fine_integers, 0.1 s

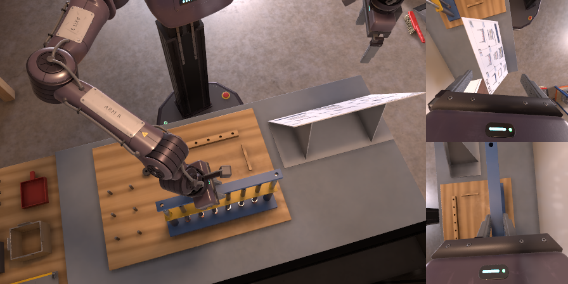R 599 -186 285, 8 41 -91, 98 -20 0, 26. L 465 299 475, 0 0 -100, -86 50 0, 110. Base. Camera 831 -284 1216, -36 15 -92, 45 89 -3
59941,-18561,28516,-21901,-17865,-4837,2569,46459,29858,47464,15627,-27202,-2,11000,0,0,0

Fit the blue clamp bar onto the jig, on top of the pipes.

59990,-18542,28236,-21898,-17862,-4847,45,46419,29853,47479,15627,-27203,-3,11000,-12,3,0
